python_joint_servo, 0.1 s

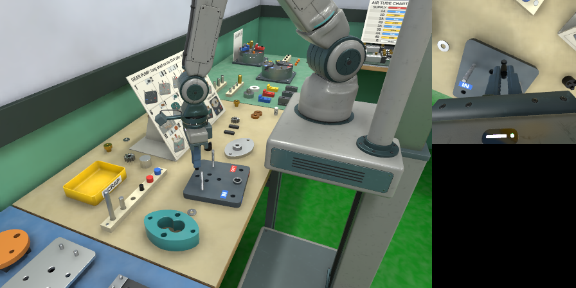R joints -37 37 0 129 1 13 -3, 363 225 70, 0 0 -100, 63 -78 0, 11. Torso joints 614. Base. Camera 33 831 550, 35 -78 -52, -92 -40 0
arm.servo_j([-0.646, 0.647, -0.006, 2.260, 0.010, 0.234, -0.049])
arm.gripper.move(0.011)
torso.move(0.614)
base.move(0.000, 0.000, 0.000)

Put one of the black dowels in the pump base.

arm.servo_j([-0.645, 0.655, -0.008, 2.264, 0.009, 0.225, -0.050])
arm.gripper.move(0.007)
